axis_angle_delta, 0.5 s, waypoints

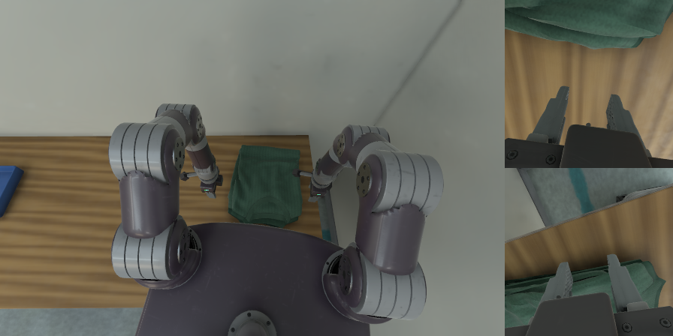R 410 -178 104, 1 0 -100, -100 -1 -1, 46. L 372 220 101, 1 0 -100, -100 -1 -1, 49. Base. Head 8 62. Camera 7 9 1024, 46 7 -88, 14 -99 0

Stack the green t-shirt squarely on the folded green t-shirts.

right position: -2.3 -0.7 -2.6; rotation: -0.46 0.86 0.21 0.1; gripper: 4.9
left position: 0.0 -0.1 0.1; rotation: -0.09 -0.99 0.08 0.2
base: 0.0 0.0 0.0
